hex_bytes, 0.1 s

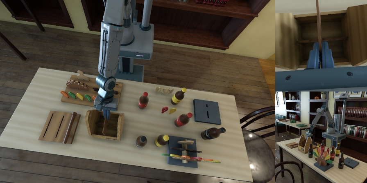R -116 726 207, -6 89 -45, -99 0 13, 3. Base. Camera 887, 6 89 45, 100 -7 0

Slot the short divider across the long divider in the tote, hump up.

7EE7FE81B800800800FFE800800800
